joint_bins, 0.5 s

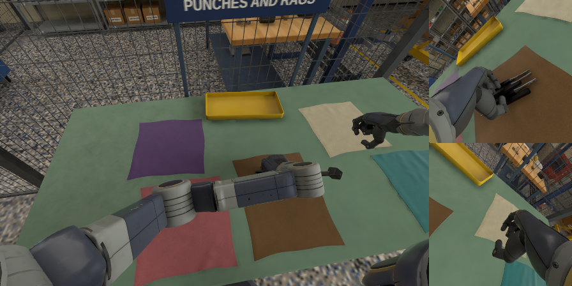R joints 74 55 -52 81 59 -80 -21, 502 -479 962, -1 1 -100, 99 11 0, 13, tips 17 27 107, 17 67 107, 7 43 74, -10 41 66, -22 39 59. L joints -36 50 -53 64 1 -94 83, 417 -209 864, 0 0 -100, -100 -8 0, 10, tips 18 -29 107, 18 -65 108, 6 -44 74, -10 -40 65, -22 -39 58. Torso joints 599. Base. Head 0 52. Camera 108 -3 1453, 61 0 -79, 0 -100 0

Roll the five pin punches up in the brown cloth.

128 128 128 128 128 128 128 34 128 128 128 128 128 128 128 128 128 128 128 128 128 128 128 130 136 134 143 131 110 119 28 128 128 128 128 128 128 128 128 128 128 128 128 129 128 129 128 128 128 128 128 128
